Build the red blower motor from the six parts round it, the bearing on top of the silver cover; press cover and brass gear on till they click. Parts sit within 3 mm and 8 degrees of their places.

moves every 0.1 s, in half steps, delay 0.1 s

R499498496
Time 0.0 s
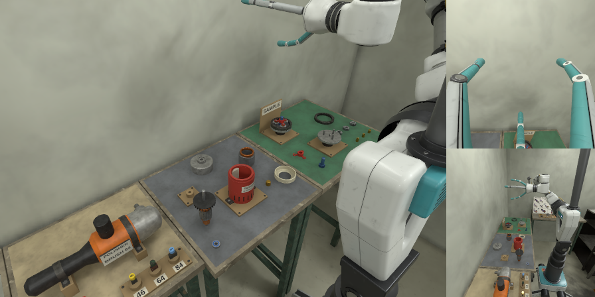C538 R532539451451507587585528545175t500404700i583548700m417548700e635525444

R499510496493500498500t500506500i495497500m505497500
R494532496481500494500t500512500i490494500m510494500
R490552497467498493500t500512500i490494500m510494500
R487568499459500492500t500511500i491495500m509495500
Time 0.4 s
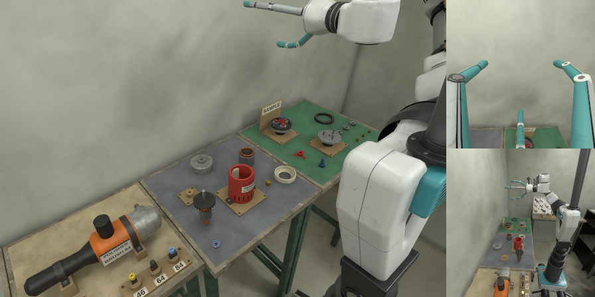C538 R532543451451515586585529543156t500416700i573542700m427542700e634526445

R485576499454500492500t500511500i490495500m510495500
R486580497452504490500t500511500i491495500m509495500
R483580496450504491500t500511500i491495500m509495500e489530517
R483580494450506491500t500511500i491494500m509494500e487528518
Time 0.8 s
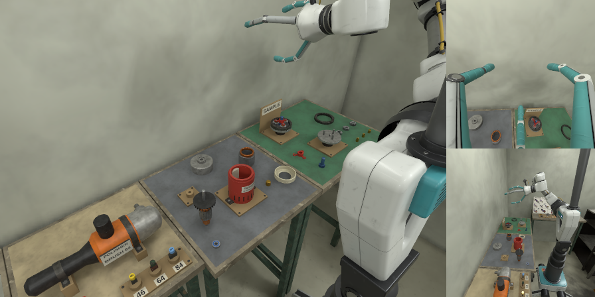C538 R530557451454538580587535534129t500430700i562536700m438536700e632530448

R481580494450508491500t500511500i491494500m509494500e485528518
R481580494450512493500t500511500i490494500m510494500
R479580495450514493500t500511500i490495500m510495500
R479580495452516492500t500511500i490495500m510495500
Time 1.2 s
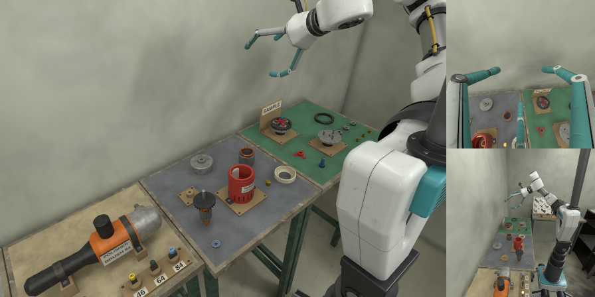C538 R527571450460560569590539519099t500445700i549528700m451528700e628534451

R479582495452516492500t500512500i490494500m510494500
R479582495454518492500t500512500i490494500m510494500
R479584495454520492500t500505500i491495500m509495500
R477584496456522491500t500504500i496497500m504497500e471538519
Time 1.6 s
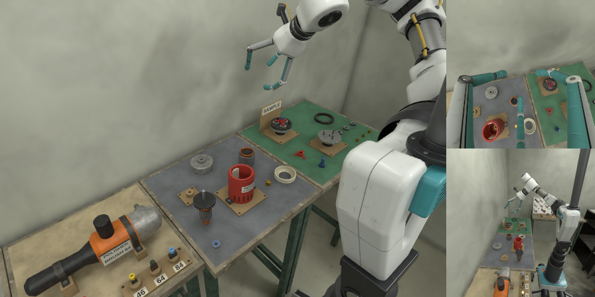C538 R525586449469577555593537501071t500459700i537521700m463521700e622539454

R477586496456524491500t500506499i494497499m506497499
R477586496458526490500t500517497i482490496m518490496
R477590496458528490500t500499500i499500500m501500500
R474592495460528489500
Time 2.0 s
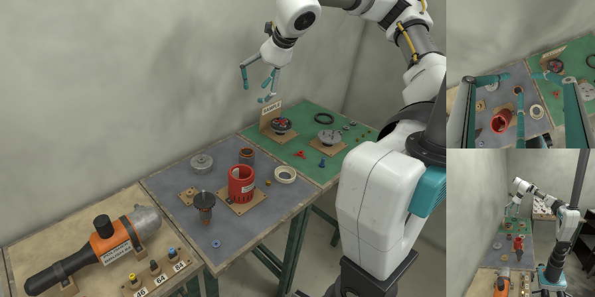C538 R522600447479590539593530480045t500470698i524514698m476514698e616545457

R474594495460528489500
R474596495462530489500t500498500
R473598495462532489500
R473602495463534488500i501500500m499500500e462558512
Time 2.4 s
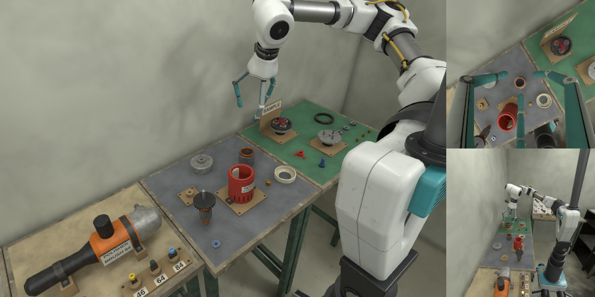C538 R519616446490597522590518460064t500461699i533519700m467519700e609554460

R473600495466532489500e467556510
R475594496469530490500
R480580497476526492500
R484562497483520494500
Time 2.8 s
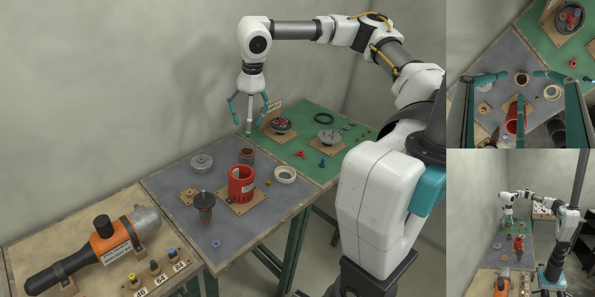C538 R515631445498600505583504444065t500461699i533519699m466519699e603562461

R490540497490514495500
hold
hold
hold
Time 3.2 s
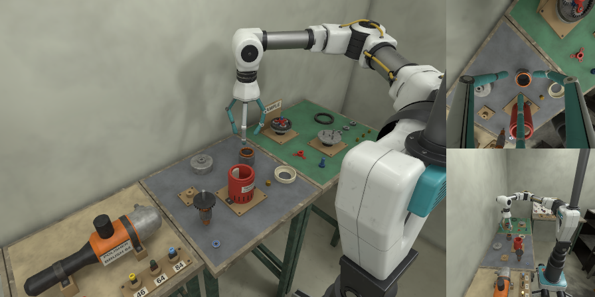C538 R514636444500600500579500439065t500461699i533519699m466519699e601565461

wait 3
R499496496
R498496494
hold
hold
R500496496
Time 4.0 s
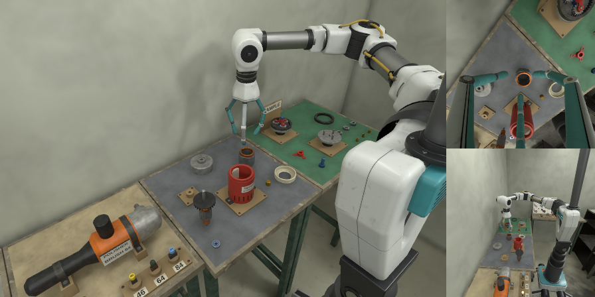C538 R514636444500600500579500439065t500461699i533519699m466519699e601565461

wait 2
R500500496
R505516485
R509536473
R510556471
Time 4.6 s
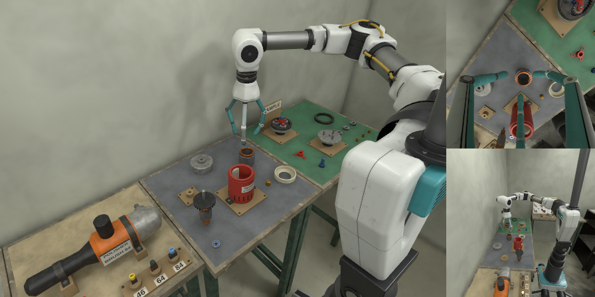C538 R514637443500600500579500439065t500461699i533519699m466519699e601566461

R510568475
R505564485
R503552490
R500532496
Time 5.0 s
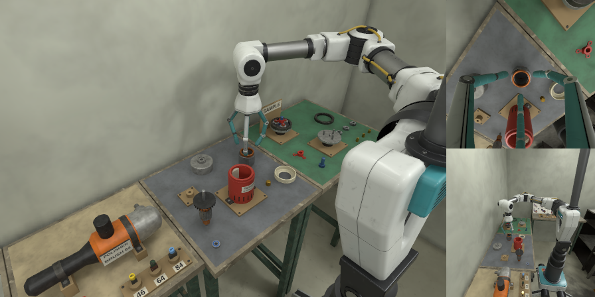C538 R516647440500600500579500439065t500461699i533519699m466519699e601570462

hold
hold
Rt500503500i498499500m502499500
Rt500508500i493496500m507496500
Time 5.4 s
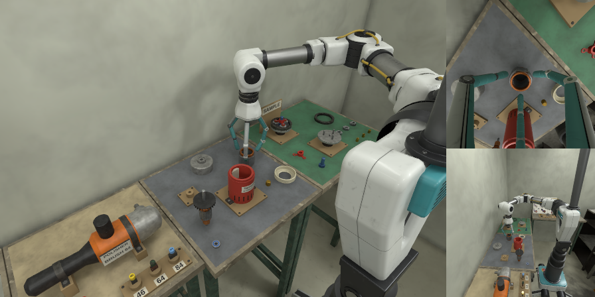C538 R516650440500600500579500439065t500461699i533519699m466519699e601572462

R499498498t500512500i490494500m510494500
Rt500511500i490494500m510494500
Rt500506499i492496498m508496498
Rt500506498i491494497m508496497
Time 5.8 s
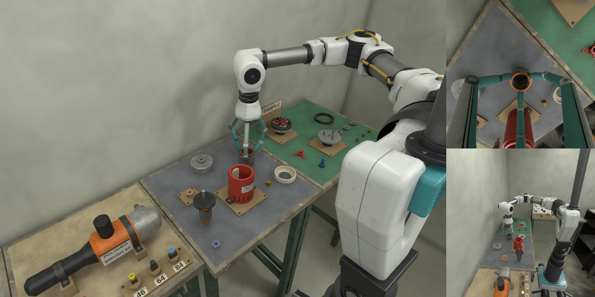C538 R516650440500600500579500439045t500471700i526515700m475514700e601572462

Rt500511497i486492496m512493496
Rt500512497i485491496m513492496
Rt500513497i484490496m515492496
Rt500514497i482489495m516491496
Rt500515497i481488495m518490495
Rt500516496i480487494m519490494
R501500497t500516496i478486493m521489494
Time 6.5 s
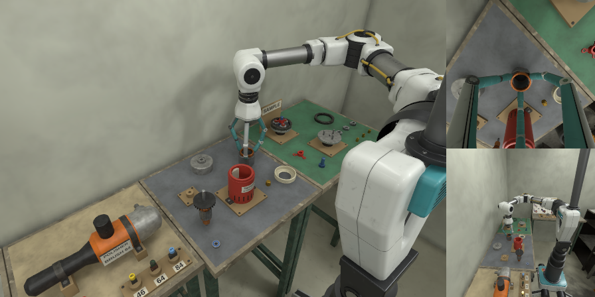C538 R516650440500600500579500439044t500473699i525515700m476514699e601572462

R501498497t500517495i477485492m522488493
R501488497t500518495i475484491m523487492
R501472497500496500500t500519495i474484491m525486492
R500446496498486501500t500520495i472483490m526485491
R498420490498474501500t500521494i471483489m527484490
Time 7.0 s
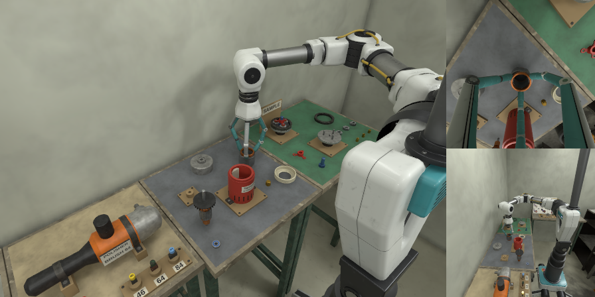C538 R516649440500600500580500440043t500473699i525515700m477514699e602571462

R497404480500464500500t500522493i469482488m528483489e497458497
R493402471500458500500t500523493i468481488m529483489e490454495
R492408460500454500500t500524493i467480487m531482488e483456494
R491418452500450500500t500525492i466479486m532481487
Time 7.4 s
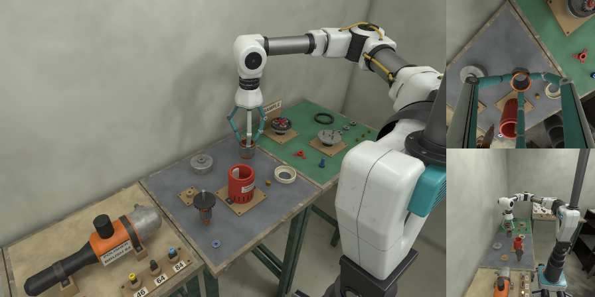C538 R515635437500600500589500455042t500473698i525515699m477514699e600564461

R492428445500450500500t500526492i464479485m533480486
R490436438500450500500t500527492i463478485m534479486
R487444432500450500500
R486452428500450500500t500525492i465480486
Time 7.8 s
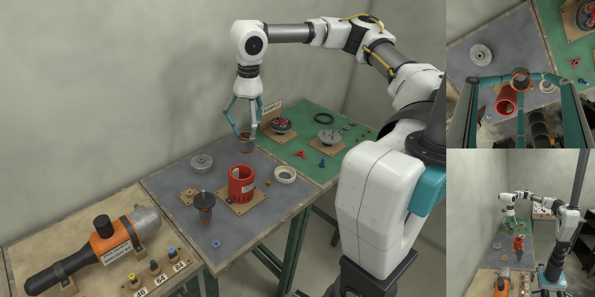C538 R514624429500600500598500480000t500492694i505502692m495502693e596559460

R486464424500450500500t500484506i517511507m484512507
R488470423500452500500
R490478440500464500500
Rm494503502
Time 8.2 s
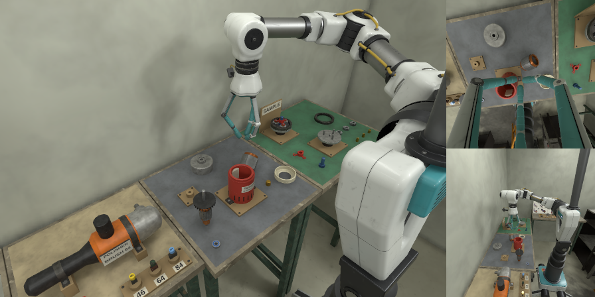C538 R512619418500600500600500507029t500478699i518510698m482510699e589557458

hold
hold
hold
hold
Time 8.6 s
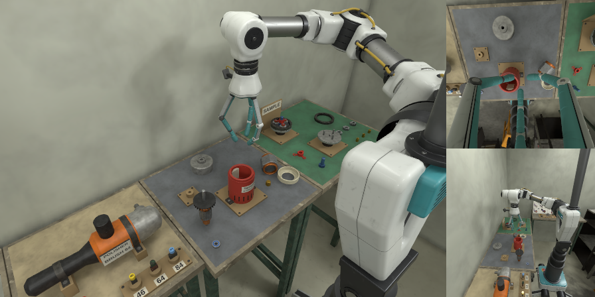C538 R512618415500600500599500513034t500477699i520511699m479512700e588556458

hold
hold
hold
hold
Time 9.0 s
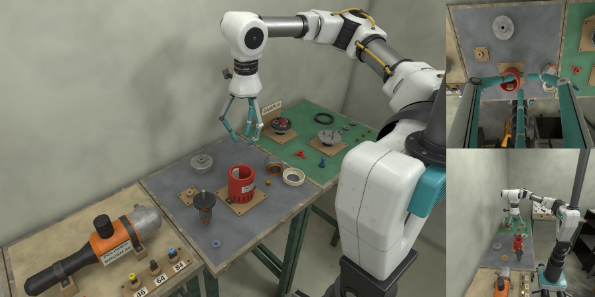C538 R512618415500600500599500513034t500477699i520511699m479512700e588556458

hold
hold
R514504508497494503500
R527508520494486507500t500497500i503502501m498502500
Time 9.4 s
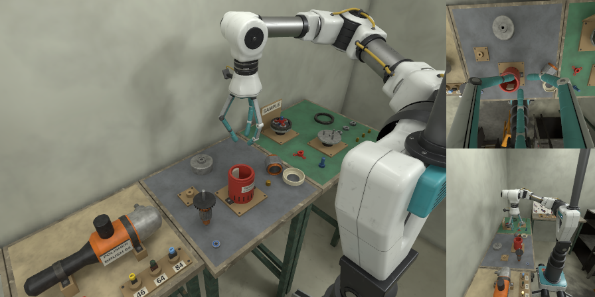C538 R512618415500600500599500513034t500477699i520511699m479512700e589557458

R536516529489476511500t500491500i508505501m493504500
R539518530484466515500t500486500i512507500m488507500
R538522528480460516500t500484500i514508500m486508500
R533522526479458518500t500487500i512507500m488507500
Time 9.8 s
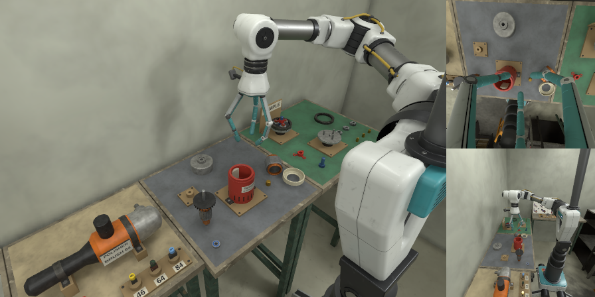C538 R517621420494599492596508528063t500462699i533518700m467519700e601563461

R531522525479456518500t500492500
R528520524477456519500
R528520524477456519500
R525520522477456519500
